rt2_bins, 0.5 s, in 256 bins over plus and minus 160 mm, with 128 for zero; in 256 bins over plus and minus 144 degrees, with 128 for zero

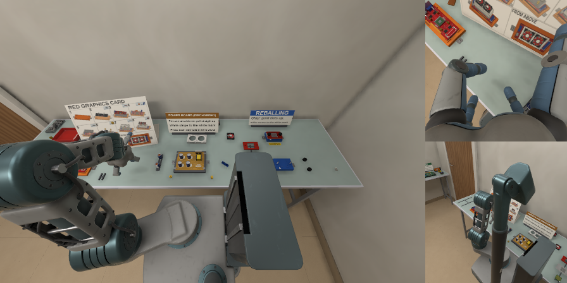R 394 -289 127, 41 -36 -84, -91 -5 -42, 58, tips 0 -39 157, 127 0 135, 0 39 157, -77 0 158. Base. Head -90 52. Camera -60 88 746, 0 -62 -79, -100 0 0

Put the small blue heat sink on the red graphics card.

0 31 122 136 128 132 120 162 128 128 128 128 128 128 128 128 128 128 128 128 128 128 128 128 128
